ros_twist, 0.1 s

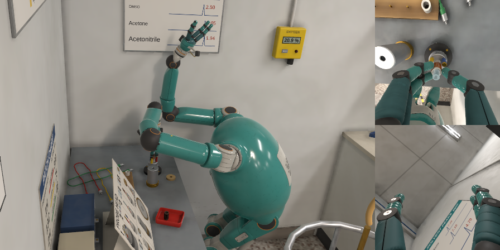R 273 -92 1555, -54 4 84, -33 -93 -17, 126, tips 0 -75 146, 12 74 147, -12 74 147. L 440 59 929, -2 4 -100, 37 -93 -4, 14, tips 0 16 145, 12 -15 147, -12 -14 147. Base. Camera 50 1701 1872, 13 -90 -42, -98 -17 8

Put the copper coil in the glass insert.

right_twist: {linear: {x: 0.000, y: 0.000, z: 0.000}, angular: {x: 0.00, y: 0.00, z: 0.00}}
right_gripper: {position: 0.126}
right_thumb: {thumb_x: 0.000, thumb_y: 0.000, thumb_z: 0.000}
right_index: {index_x: 0.000, index_y: 0.000, index_z: 0.000}
right_middle: {middle_x: 0.000, middle_y: 0.000, middle_z: 0.000}
left_twist: {linear: {x: -0.016, y: 0.006, z: 0.163}, angular: {x: 0.00, y: 0.00, z: 0.00}}
left_gripper: {position: 0.019}
left_thumb: {thumb_x: 0.000, thumb_y: 0.018, thumb_z: 0.001}
left_index: {index_x: 0.000, index_y: -0.017, index_z: 0.001}
left_middle: {middle_x: 0.000, middle_y: -0.017, middle_z: 0.001}
cmd_vel: {linear: {x: 0.000, y: 0.000}, angular: {z: 0.00}}
